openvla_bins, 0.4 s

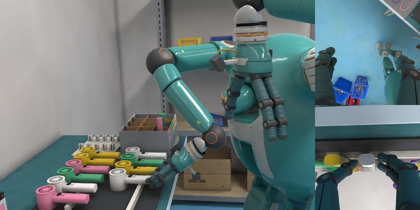R -12 230 1042, -76 57 30, -17 26 -95, 41, tips 0 -30 145, 12 28 147, -12 29 146. L 176 31 626, 5 97 23, -34 -20 92, 126, tips 0 75 145, 12 -74 147, -12 -74 147. Base. Camera 497, -5 -97 -23

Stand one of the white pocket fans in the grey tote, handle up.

128 129 128 128 128 128 20 128 135 127 128 121 127 128 122 127 128 128 128 128 128 128 255 128 128 128 128 128 128 128 128 128 128 128 128
